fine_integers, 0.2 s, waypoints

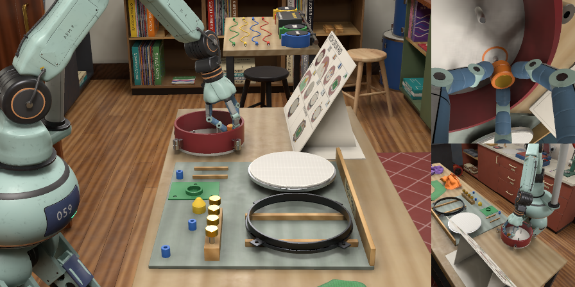R 359 408 907, 29 10 -95, 91 29 31, 24, tips 0 -21 145, 17 9 145, -18 10 145. Base. Camera 938 -1162 1538, -34 86 -38, 93 36 -3
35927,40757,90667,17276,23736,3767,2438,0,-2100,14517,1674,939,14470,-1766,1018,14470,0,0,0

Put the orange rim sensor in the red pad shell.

35856,40730,89252,17281,23739,3791,952,0,-1535,14295,1130,666,14249,-1108,561,14173,0,-3,0
